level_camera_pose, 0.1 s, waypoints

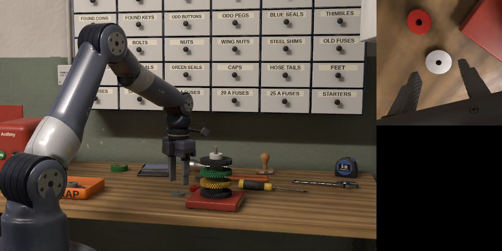R -29 356 1495, 0 100 -1, 58 0 -81, 54. Camera 406, 0 13 99, 100 0 0
R493589624500600499558500419054

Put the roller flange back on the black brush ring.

R493591624
